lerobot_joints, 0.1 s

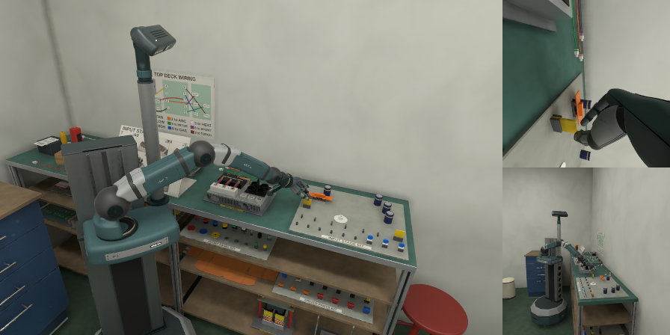R joints -89 62 61 -4 -57, 90 825 76, 51 53 -68, -66 75 9, 4, tips 15 33 125, 16 60 125, 6 44 74. Torso joints 608. Base. Camera 1067 -53 867, -77 45 -45, 48 87 4
{"j1.pos": -89.3, "j2.pos": 62.0, "j3.pos": 60.7, "j4.pos": -3.8, "j5.pos": -56.5, "grip.pos": 4, "thumb_x.pos": 14.9, "thumb_y.pos": 32.8, "thumb_z.pos": 124.7, "index_x.pos": 15.5, "index_y.pos": 60.5, "index_z.pos": 125.2, "middle_x.pos": 6.3, "middle_y.pos": 43.8, "middle_z.pos": 74.1, "t1.pos": 607.9, "forward.pos": 0.0, "left.pos": 0.0, "turn_left.pos": 0.0}

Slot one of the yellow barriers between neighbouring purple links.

{"j1.pos": -89.2, "j2.pos": 63.5, "j3.pos": 60.5, "j4.pos": -5.4, "j5.pos": -56.8, "grip.pos": 4, "thumb_x.pos": 14.9, "thumb_y.pos": 32.7, "thumb_z.pos": 124.7, "index_x.pos": 15.1, "index_y.pos": 60.9, "index_z.pos": 125.3, "middle_x.pos": 6.3, "middle_y.pos": 43.7, "middle_z.pos": 74.1, "t1.pos": 608.0, "forward.pos": 0.0, "left.pos": 0.0, "turn_left.pos": 0.0}
